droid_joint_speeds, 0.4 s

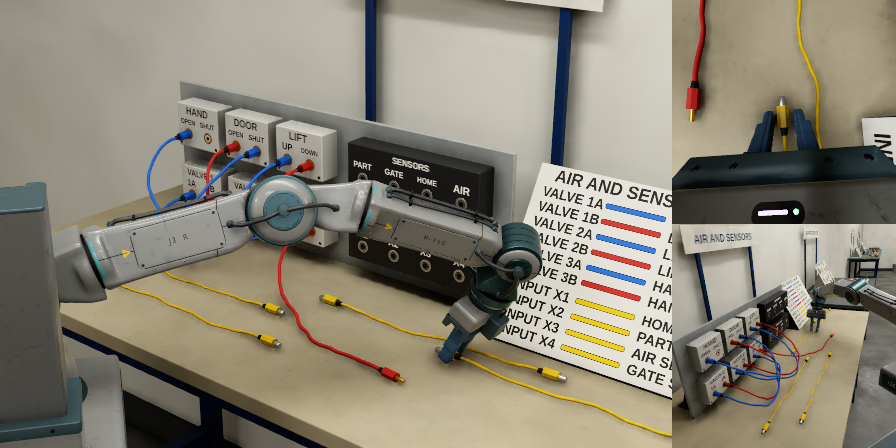R joints 86 72 -21 39 40 93 -141, 107 -647 15, 38 29 -88, 61 -79 1, 25. Torso joints 474. Base. Camera -1398 -139 847, 91 -19 -36, -21 -98 -1

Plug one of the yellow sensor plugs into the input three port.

[0.00, 0.00, 0.00, 0.00, 0.00, 0.00, 0.00, 1.00, 0.000, 0.000, 0.000, 0.000]
